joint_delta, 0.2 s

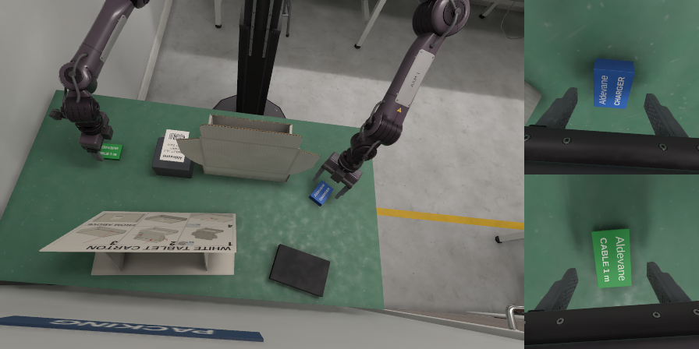R joints 14 23 9 53 -31 -66 -77, 473 -469 62, 1 -14 -99, -100 -3 0, 87. L joints 45 43 -83 61 -33 -6 62, 531 284 57, 28 -20 -94, 57 82 0, 84. Torso joints 944. Base. Camera 865 -12 931, -37 7 -93, -7 99 11

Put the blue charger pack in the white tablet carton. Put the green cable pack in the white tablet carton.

R525506466431532549483500 L493458496434516518483500 B500500500
